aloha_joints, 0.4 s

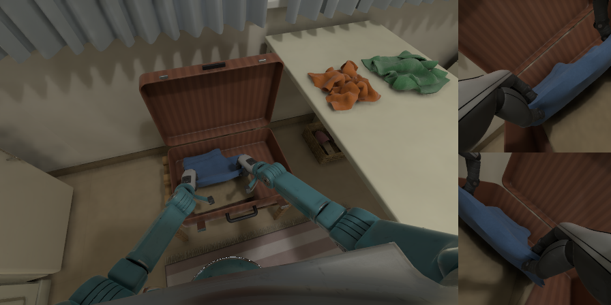R joints 26 13 -35 60 21 -19 10, 528 -123 515, 10 18 -98, 95 26 15, 2, tips 19 36 125, 21 53 126, 9 52 125. L joints 19 0 -33 64 -33 -32 60, 503 71 516, 15 -9 -98, -99 -3 -15, 3, tips 15 -37 124, 21 -55 125, 6 -56 126. Torso joints 216. Base. Head -10 58. Camera 175 -12 1254, 52 -9 -85, -17 -99 0
[0.329, 0.007, -0.572, 1.113, -0.584, -0.564, 1.048, 0.03, 0.015, -0.037, 0.124, 0.021, -0.055, 0.125, 0.006, -0.056, 0.126, 0.448, 0.219, -0.608, 1.042, 0.361, -0.333, 0.180, 0.02, 0.019, 0.036, 0.125, 0.021, 0.053, 0.126, 0.009, 0.052, 0.125, 0.216, 0.000, 0.000, 0.000, -0.173, 1.012]

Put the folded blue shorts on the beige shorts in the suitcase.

[0.316, -0.010, -0.566, 1.049, -0.593, -0.535, 1.065, 0.00, 0.020, -0.075, 0.104, 0.019, -0.029, 0.112, 0.005, -0.041, 0.118, 0.442, 0.218, -0.637, 0.988, 0.389, -0.312, 0.169, 0.00, 0.020, 0.076, 0.103, 0.018, 0.028, 0.111, 0.005, 0.039, 0.118, 0.216, 0.000, 0.000, 0.000, -0.173, 1.011]
